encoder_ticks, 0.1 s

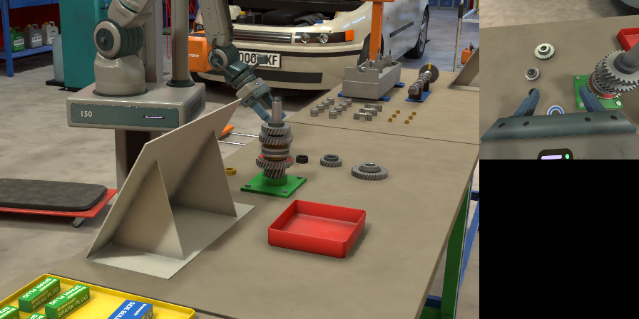R joints -67 32 12 138 8 -35 -11, 162 477 949, 15 69 -71, 98 -22 0, 80. Torso joints 592. Base. Camera 2010 658 1420, -94 -14 -30, -15 99 1
1284,2416,2186,3621,2141,1646,1922,80,592,0,0,2048

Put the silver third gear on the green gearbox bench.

1333,2355,2177,3660,2132,1667,1943,87,592,0,0,2048
